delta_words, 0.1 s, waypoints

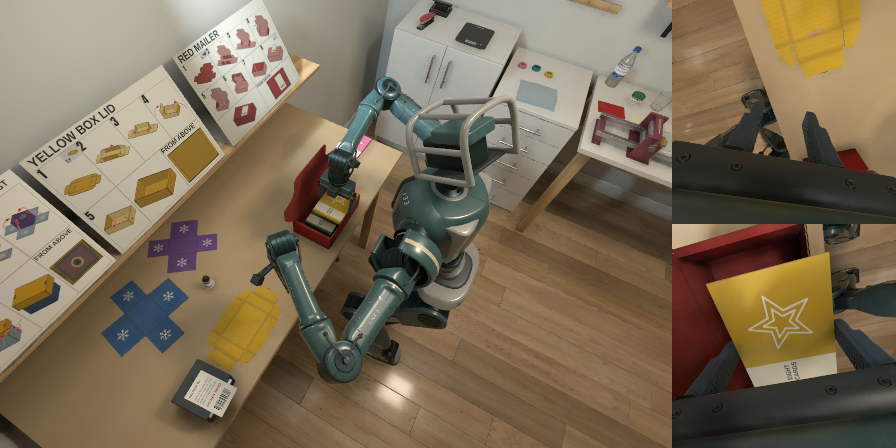R 61 1034 776, 0 100 1, 88 1 -48, 106. L -86 985 446, 0 100 -1, -52 1 85, 45. Base. Camera 1957, 5 83 55, 100 -6 0

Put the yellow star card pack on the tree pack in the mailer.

R left 22 down 31 away 11 tipaway 0 close 3 L right 0 B501500500
